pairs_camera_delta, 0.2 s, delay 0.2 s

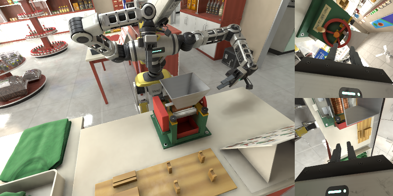R 7 -151 654, 2 95 31, 20 30 -93, 20. L 387 -69 750, -86 45 -24, -1 -48 -88, 38. Base. Camera 661, -11 -77 -63

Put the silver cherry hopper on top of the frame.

R: position x=-6 y=-1 z=-1 rotation rx=+0.1 ry=-0.1 rz=+0.3 | L: position x=+0 y=+1 z=+0 rotation rx=+0.1 ry=+0.1 rz=+0.1 | base forward=+0 left=+0 turn_left=+0.0
